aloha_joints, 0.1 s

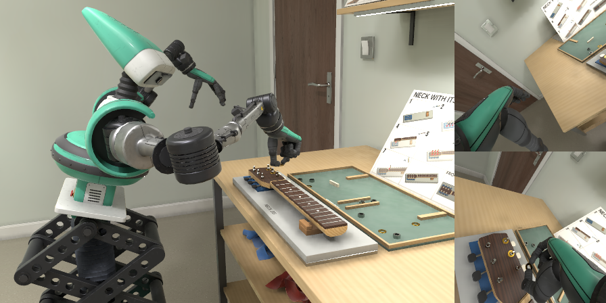R joints 112 71 -83 122 84 -63 19, 526 -181 84, 1 -1 -100, 83 56 1, 5, tips 18 32 107, 18 59 109, 7 45 64, -10 42 57, -22 42 52. L joints 111 75 -46 136 92 -104 58, 403 230 224, 0 0 -100, -100 0 0, 96, tips 15 12 123, 21 -106 124, 4 -106 125, -13 -107 122, -28 -104 102. Torso joints 115. Base. Camera 88 -1277 432, 24 94 -25, 97 -26 -5
[1.938, 1.315, -0.798, 2.376, 1.612, -1.811, 1.009, 1.00, 0.015, 0.012, 0.123, 0.021, -0.106, 0.124, 0.004, -0.106, 0.125, -0.013, -0.107, 0.122, -0.028, -0.104, 0.102, 1.957, 1.233, -1.453, 2.125, 1.473, -1.098, 0.339, 0.05, 0.018, 0.032, 0.107, 0.018, 0.059, 0.109, 0.007, 0.045, 0.064, -0.010, 0.042, 0.057, -0.022, 0.042, 0.052, 0.115, 0.000, 0.000, 0.000]

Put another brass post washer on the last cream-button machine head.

[1.937, 1.316, -0.799, 2.376, 1.611, -1.810, 1.009, 1.00, 0.015, 0.012, 0.123, 0.021, -0.106, 0.124, 0.004, -0.106, 0.125, -0.013, -0.107, 0.122, -0.028, -0.104, 0.102, 1.939, 1.227, -1.460, 2.149, 1.456, -1.088, 0.355, 0.00, 0.018, 0.036, 0.105, 0.019, 0.053, 0.106, 0.007, 0.045, 0.065, -0.010, 0.043, 0.057, -0.022, 0.042, 0.052, 0.115, 0.000, 0.000, 0.000]
